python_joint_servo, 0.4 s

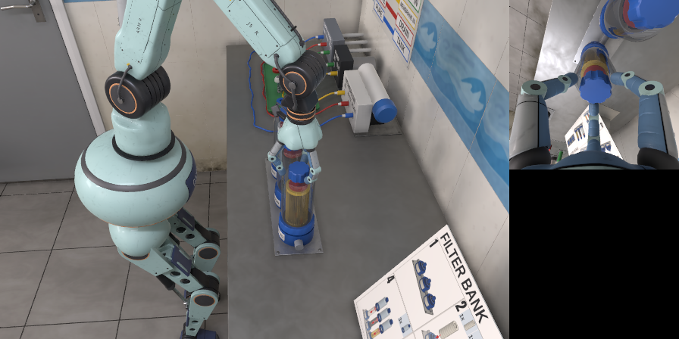R joints 29 12 116 5 46 -33, 355 -195 238, 0 1 -100, 100 2 0, 56, tips 0 -36 146, 31 18 147, -32 18 146. Torso joints 291. Base. Camera 248 -941 931, 1 74 -68, 100 -4 -3
arm.servo_j([0.503, 0.205, 2.032, 0.085, 0.807, -0.576])
arm.gripper.move(0.056)
arm.move_thumb(0.000, -0.036, 0.146)
arm.move_index(0.031, 0.018, 0.147)
arm.move_middle(-0.032, 0.018, 0.146)
torso.move(0.291)
base.move(0.000, 0.000, 0.000)

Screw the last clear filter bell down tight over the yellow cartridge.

arm.servo_j([0.502, 0.205, 2.031, 0.083, 0.807, -0.608])
arm.gripper.move(0.048)
arm.move_thumb(0.000, -0.032, 0.146)
arm.move_index(0.027, 0.015, 0.147)
arm.move_middle(-0.028, 0.016, 0.146)
